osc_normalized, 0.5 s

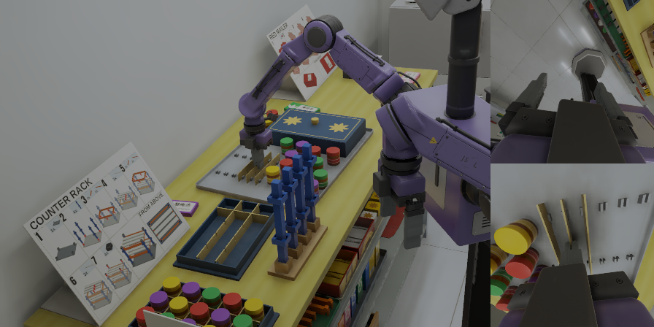R 421 -562 32, 0 -1 -100, 73 -68 1, 1. L 332 302 347, 0 0 -100, -1 -100 0, 94. Base. Camera 739 1169 1035, -14 -86 -49, -97 21 -11

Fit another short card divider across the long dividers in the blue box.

[0.015, 0.042, 0.242, 0.001, -0.001, -0.048, 1.00, 0.000, 0.000, 0.000, 0.000, 0.000, 0.000, -1.00, 0.000, 0.000, 0.000]
